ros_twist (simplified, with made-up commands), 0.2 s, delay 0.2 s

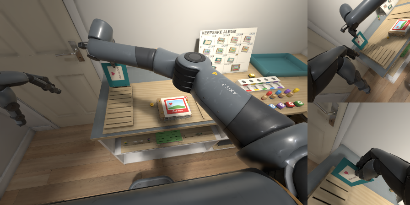R 706 133 205, -1 0 -100, 100 0 -1, 0, tips 16 40 123, 24 54 124, 6 54 124, -13 42 58. L 372 294 307, 0 1 -100, -94 34 0, 96, tips 17 13 122, 29 -106 123, 6 -107 125, -18 -107 121. Base. Head -8 52. Camera 125 -10 573, 61 -9 -79, -14 -99 0

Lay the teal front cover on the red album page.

right_twist: {linear: {x: 0.000, y: 0.000, z: 0.000}, angular: {x: 0.00, y: 0.00, z: 0.00}}
right_gripper: {position: 0.000}
right_thumb: {thumb_x: 0.000, thumb_y: 0.000, thumb_z: 0.000}
right_index: {index_x: 0.000, index_y: 0.000, index_z: 0.000}
right_middle: {middle_x: 0.000, middle_y: 0.000, middle_z: 0.000}
right_ring: {ring_x: 0.000, ring_y: 0.000, ring_z: 0.000}
left_twist: {linear: {x: 0.000, y: 0.000, z: 0.000}, angular: {x: 0.00, y: 0.00, z: 0.00}}
left_gripper: {position: 0.096}
left_thumb: {thumb_x: 0.000, thumb_y: 0.000, thumb_z: 0.000}
left_index: {index_x: 0.000, index_y: 0.000, index_z: 0.000}
left_middle: {middle_x: 0.000, middle_y: 0.000, middle_z: 0.000}
left_ring: {ring_x: 0.000, ring_y: 0.000, ring_z: 0.000}
cmd_vel: {linear: {x: 0.000, y: 0.000}, angular: {z: 0.00}}
head: {pan: 0.00, tilt: 0.00}
